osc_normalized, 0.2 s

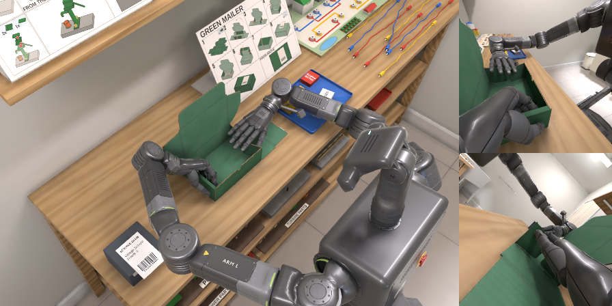R 543 -139 812, 3 59 -81, -17 80 58, 29, tips 56 104 74, 27 142 98, 4 154 102, -17 145 97, -41 122 86. L 499 89 858, -61 0 -79, 5 100 -4, 5, tips 17 -36 124, 20 -57 124, 4 -56 124, -12 -60 121, -28 -60 109. Base. Camera -10 593 2018, 39 -45 -81, -74 -67 2

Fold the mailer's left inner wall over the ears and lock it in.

[0.000, -0.031, 0.169, -0.070, 0.016, -0.037, 0.41, 0.000, 0.000, 0.000, -0.001, 0.008, -0.002, 0.000, 0.000, 0.000, 0.000, 0.000, 0.000, 0.000, 0.000, 0.000, 0.003, 0.002, -0.004, 0.000, 0.000, 0.000, 1.00, 0.000, 0.000, 0.000, 0.000, 0.000, 0.000, 0.000, -0.006, 0.004, 0.000, 0.000, 0.000, 0.000, 0.000, 0.000, 0.000, 0.000, 0.000]
